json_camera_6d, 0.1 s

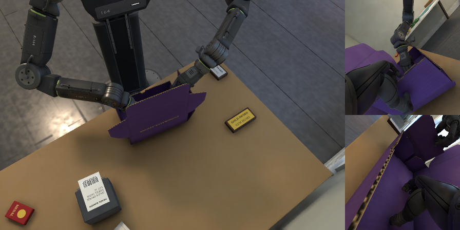R -115 20 1148, 4 65 76, 99 -11 5, 69, tips 10 -2 104, 15 78 106, 3 80 105, -11 81 102, -23 81 90. L 35 -96 1088, -19 63 75, 84 -30 46, 27, tips 13 -11 91, 13 -65 92, 5 -36 62, -9 -34 55, -18 -33 50. Base. Camera 1038, 1 -47 -88
{"right": {"position": [-0.115, 0.020, 1.148], "rotation": [-0.118, -0.755, 0.646, 0.992, -0.115, 0.047], "gripper": 0.069, "thumb": [0.010, -0.002, 0.104], "index": [0.015, 0.078, 0.106], "middle": [0.003, 0.080, 0.105], "ring": [-0.011, 0.081, 0.102], "little": [-0.023, 0.081, 0.090]}, "left": {"position": [0.035, -0.096, 1.088], "rotation": [-0.515, -0.717, 0.470, 0.835, -0.296, 0.463], "gripper": 0.027, "thumb": [0.013, -0.011, 0.091], "index": [0.013, -0.065, 0.092], "middle": [0.005, -0.036, 0.062], "ring": [-0.009, -0.034, 0.055], "little": [-0.018, -0.033, 0.050]}, "base": [0.000, 0.000, 0.000]}

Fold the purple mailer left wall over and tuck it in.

{"right": {"position": [-0.116, 0.026, 1.157], "rotation": [-0.122, -0.758, 0.640, 0.992, -0.103, 0.066], "gripper": 0.069, "thumb": [0.013, -0.001, 0.104], "index": [0.018, 0.080, 0.106], "middle": [0.003, 0.080, 0.105], "ring": [-0.011, 0.081, 0.102], "little": [-0.023, 0.081, 0.089]}, "left": {"position": [0.057, -0.102, 1.096], "rotation": [-0.525, -0.717, 0.459, 0.821, -0.285, 0.495], "gripper": 0.022, "thumb": [0.015, -0.017, 0.090], "index": [0.013, -0.065, 0.092], "middle": [0.005, -0.036, 0.063], "ring": [-0.009, -0.034, 0.056], "little": [-0.017, -0.033, 0.050]}, "base": [0.000, 0.000, 0.000]}
